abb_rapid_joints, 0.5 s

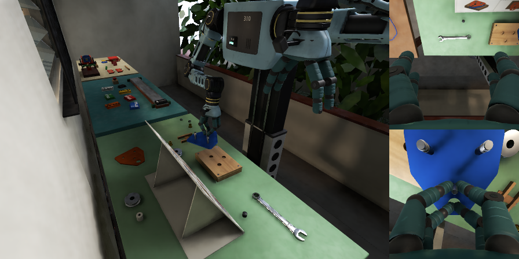R joints 20 23 -77 117 -164 92 -38, 260 -2 125, 16 8 -98, 48 -88 1, 2, tips 19 -8 131, 19 9 131, -19 5 130, -19 -5 130. L joints 89 105 -68 127 -77 106 -67, 302 421 451, 0 0 -100, 0 -100 0, 112, tips 19 66 131, 19 -66 131, -19 -66 131, -19 66 131. Torso joints 933. Base. Camera 705 696 620, -40 -76 -50, -88 48 -2
T_ROB_R: MoveAbsJ [19.8,23.5,-77.5,117.3,-163.7,91.7,-38.3], vmax, fine, tool0;
T_ROB_R: g_MoveTo 1.7;
T_ROB_R: Set_thumb [18.6,-8.4,130.9];
T_ROB_R: Set_index [18.6,9.5,131.2];
T_ROB_R: Set_middle [-18.6,5.2,129.7];
T_ROB_R: Set_ring [-18.6,-5.2,129.7];
T_ROB_L: MoveAbsJ [88.7,105.5,-68.5,126.7,-77.4,106.0,-67.0], vmax, fine, tool0;
T_ROB_L: g_MoveTo 111.7;
T_ROB_L: Set_thumb [18.6,66.1,131.0];
T_ROB_L: Set_index [18.6,-66.1,131.0];
T_ROB_L: Set_middle [-18.6,-66.1,131.0];
T_ROB_L: Set_ring [-18.6,66.1,131.0];
Set_torso [933.0];
Set_base [0.0,0.0,0.0];

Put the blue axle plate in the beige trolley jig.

T_ROB_R: MoveAbsJ [25.6,2.9,-92.5,94.8,-164.7,90.3,-0.5], vmax, fine, tool0;
T_ROB_R: g_MoveTo 0.0;
T_ROB_R: Set_thumb [18.6,6.1,124.1];
T_ROB_R: Set_index [18.6,-14.1,118.3];
T_ROB_R: Set_middle [-18.6,-13.3,118.9];
T_ROB_R: Set_ring [-18.6,13.3,118.9];
T_ROB_L: MoveAbsJ [88.7,105.6,-68.5,127.0,-77.4,105.9,-66.8], vmax, fine, tool0;
Set_torso [933.8];
